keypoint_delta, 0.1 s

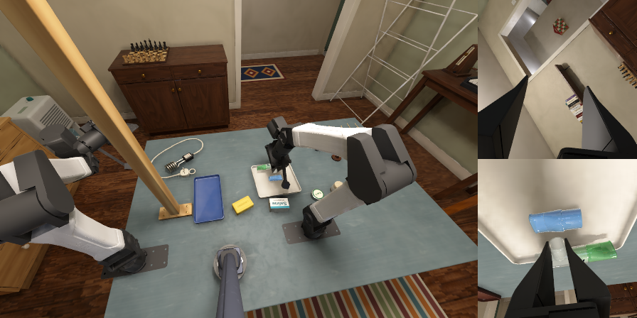R 157 605 425, -7 95 31, -98 -1 -20, 20. L -403 429 493, 45 -4 89, -74 54 40, 74. Camera 640, 0 78 63, 100 0 0

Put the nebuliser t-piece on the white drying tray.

R500509501488501496508501500 L500500500500500500500500500
